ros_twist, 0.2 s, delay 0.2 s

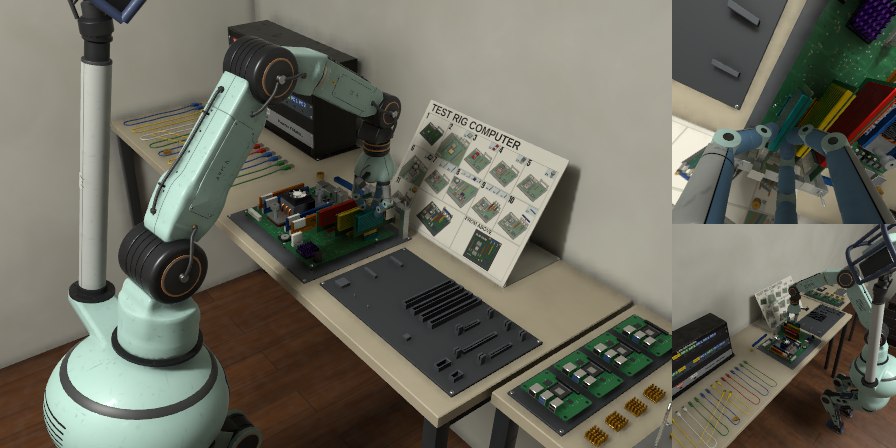R 502 74 84, 1 2 -100, 1 100 2, 5, tips 0 -14 145, 5 7 143, -5 7 143. Base. Camera -385 -991 891, 50 69 -52, 81 -59 0

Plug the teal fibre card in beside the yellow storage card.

twist: {linear: {x: 0.000, y: -0.001, z: -0.006}, angular: {x: 0.00, y: 0.00, z: 0.00}}
gripper: {position: 0.035}
thumb: {thumb_x: 0.000, thumb_y: 0.000, thumb_z: 0.000}
index: {index_x: 0.000, index_y: 0.000, index_z: 0.000}
middle: {middle_x: 0.000, middle_y: 0.000, middle_z: 0.000}
cmd_vel: {linear: {x: 0.000, y: 0.000}, angular: {z: 0.00}}
